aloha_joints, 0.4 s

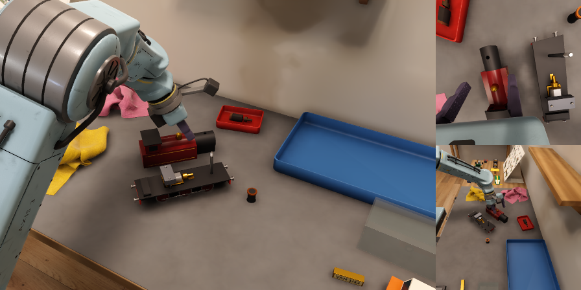R joints 27 32 45 102 -74 63 -107, 608 -17 80, 31 -30 -90, -70 -72 0, 70. Torso joints 356. Base. Camera 56 -373 563, 70 36 -62, 47 -88 2
[0.463, 0.551, 0.780, 1.772, -1.285, 1.099, -1.869, 0.97, 0.356, 0.000, 0.000, 0.000]

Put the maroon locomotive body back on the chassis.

[0.444, 0.583, 0.751, 1.805, -1.325, 1.049, -1.792, 0.97, 0.356, 0.000, 0.000, 0.000]
